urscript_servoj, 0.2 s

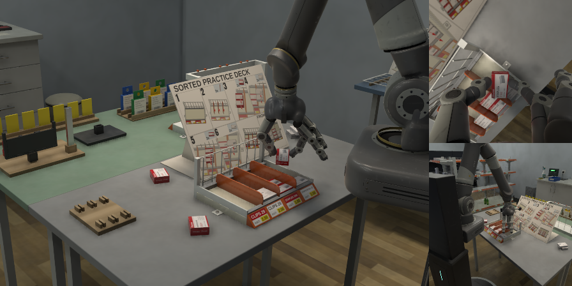R joints -4 18 -27 138 -8 25 139, 387 -171 109, 0 -17 -99, -97 -26 4, 33, tips 0 -31 176, 30 113 166, 0 26 179, -30 113 166. Torso joints 756. Base. Camera 20 1178 680, 37 -85 -37, -91 -41 3
servoj([-0.0736, 0.3212, -0.4663, 2.4164, -0.1443, 0.4345, 2.4330])
rq_move(199)
set_thumb([0.000, -0.031, 0.176])
set_index([0.030, 0.113, 0.166])
set_middle([0.000, 0.026, 0.179])
set_ring([-0.030, 0.113, 0.166])
set_torso([0.756])
set_base([0.000, 0.000, 0.0000])

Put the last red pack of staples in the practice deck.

servoj([-0.2501, 0.3645, -0.5491, 2.3754, -0.1419, 0.5076, 2.7297])
rq_move(223)
set_thumb([0.000, -0.027, 0.175])
set_middle([0.000, 0.022, 0.177])
set_base([0.000, 0.000, 0.0001])
